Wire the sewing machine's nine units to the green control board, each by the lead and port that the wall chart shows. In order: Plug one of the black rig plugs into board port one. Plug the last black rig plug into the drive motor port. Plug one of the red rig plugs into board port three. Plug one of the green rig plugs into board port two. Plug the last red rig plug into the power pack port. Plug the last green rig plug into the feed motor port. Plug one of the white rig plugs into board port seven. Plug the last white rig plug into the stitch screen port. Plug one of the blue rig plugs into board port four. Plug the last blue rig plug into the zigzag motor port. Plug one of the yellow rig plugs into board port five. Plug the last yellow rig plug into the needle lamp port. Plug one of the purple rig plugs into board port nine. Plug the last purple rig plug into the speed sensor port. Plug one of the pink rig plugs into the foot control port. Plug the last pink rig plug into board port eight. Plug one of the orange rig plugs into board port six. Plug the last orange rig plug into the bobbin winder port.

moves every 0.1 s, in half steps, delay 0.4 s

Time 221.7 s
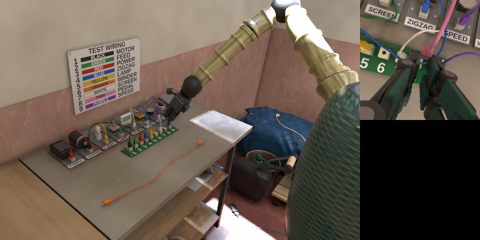C530 R495668553460586532562500578012e604536551

R520508483
R522514481
R516524486
R507532493
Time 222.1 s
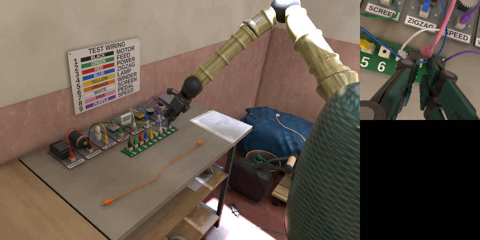C530 R496668552460586532562500578012e604536552

R503536495
R500536498
R495530505
R487524510
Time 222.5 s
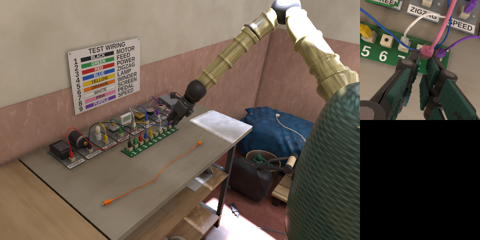C530 R500672549460586532562500578012e605538553

R482512513
R480504513
R485500510
R493500507
